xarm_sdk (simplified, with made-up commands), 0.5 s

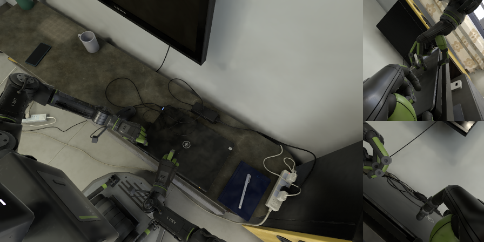R 383 -43 47, 58 25 -77, 71 31 63, 42, tips 14 14 110, 21 59 126, 4 83 125, -10 40 66, -22 39 60. L 358 98 34, 16 -52 -84, -25 80 -55, 24, tips 17 -20 106, 17 -74 107, 6 -44 75, -10 -40 66, -21 -39 60. Camera 257 -230 1029, 28 25 -93, 67 -74 0
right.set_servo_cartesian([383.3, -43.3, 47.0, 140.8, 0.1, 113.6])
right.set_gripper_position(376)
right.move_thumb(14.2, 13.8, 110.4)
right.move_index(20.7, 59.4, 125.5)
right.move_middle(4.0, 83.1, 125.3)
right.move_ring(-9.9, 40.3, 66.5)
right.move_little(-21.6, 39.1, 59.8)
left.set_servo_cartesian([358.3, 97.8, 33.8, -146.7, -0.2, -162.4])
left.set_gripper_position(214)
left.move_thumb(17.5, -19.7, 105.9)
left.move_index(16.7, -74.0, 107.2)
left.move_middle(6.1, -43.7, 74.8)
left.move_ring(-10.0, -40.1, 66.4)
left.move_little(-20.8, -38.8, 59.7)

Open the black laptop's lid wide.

right.set_servo_cartesian([381.2, -40.5, 59.0, 133.9, -0.2, 113.7])
right.set_gripper_position(269)
right.move_thumb(16.0, 18.3, 107.1)
right.move_index(20.7, 59.4, 125.6)
right.move_middle(4.1, 82.7, 124.6)
right.move_ring(-10.7, 40.4, 66.0)
right.move_little(-21.2, 39.1, 59.4)
left.set_servo_cartesian([355.2, 95.7, 28.7, -146.6, -0.3, -162.4])
left.set_gripper_position(222)
left.move_thumb(18.4, -18.2, 107.3)
left.move_index(16.3, -73.9, 107.3)
left.move_middle(6.1, -43.7, 74.9)
left.move_ring(-10.1, -39.5, 66.0)
left.move_little(-20.4, -38.8, 59.7)
